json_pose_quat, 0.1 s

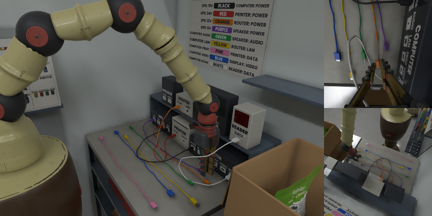R 650 -199 59, 0 -7 -100, 100 7 0, 17. Base. Camera 85 -756 660, 50 77 -40, 84 -54 0
{"arm": {"position": [0.650, -0.199, 0.059], "rotation": [0.024, 0.681, 0.731, -0.026], "gripper": 0.017}, "base": [0.000, 0.000, 0.000]}

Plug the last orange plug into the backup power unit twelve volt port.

{}
